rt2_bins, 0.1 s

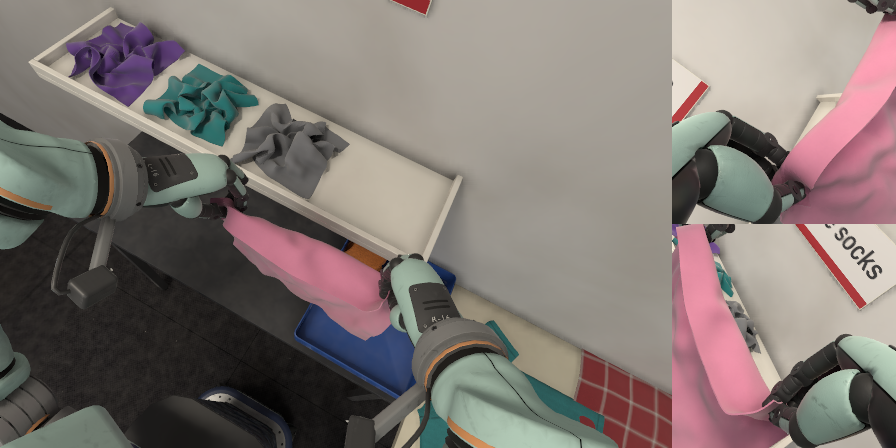R 410 -157 1413, 18 10 -98, 84 51 21, 0, tips 10 41 101, 17 43 104, 2 48 105. L 411 46 1413, 19 -10 -98, -88 43 -21, 0, tips 14 -37 102, 20 -48 105, 4 -46 103. Base. Camera 273 -115 1776, 45 11 -89, 45 -88 12

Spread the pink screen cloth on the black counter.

0 128 128 128 128 128 128 255 128 128 128 128 128 128 128 128 128 128 128 128 128 128 128 255 128 128 128 128 128 128 128 128 128 128 128 128
